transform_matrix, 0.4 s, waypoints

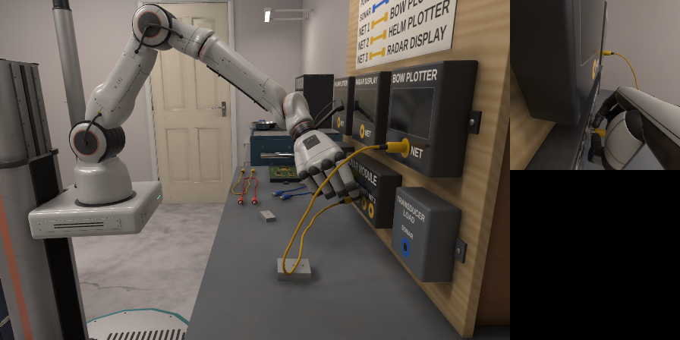R 711 -266 932, 50 -19 -85, -19 -98 10, 3, tips 18 47 155, 27 79 157, 9 64 89, -14 61 80, -31 59 72. Base. Camera 448 -959 1175, 5 97 -23, 100 -5 -1
matrix: 0.845 -0.189 0.500 0.711 -0.109 -0.977 -0.186 -0.266 0.523 0.103 -0.846 0.932; gripper: 0.003; thumb: 0.018 0.047 0.155; index: 0.027 0.079 0.157; middle: 0.009 0.064 0.089; ring: -0.014 0.061 0.080; little: -0.031 0.059 0.072
base: 0.000 0.000 0.000

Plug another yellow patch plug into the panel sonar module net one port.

matrix: 0.882 -0.099 0.460 0.695 -0.039 -0.989 -0.140 -0.261 0.469 0.105 -0.877 0.926; gripper: 0.014; thumb: 0.022 0.042 0.155; index: 0.024 0.091 0.157; middle: 0.009 0.061 0.099; ring: -0.014 0.058 0.088; little: -0.030 0.056 0.079
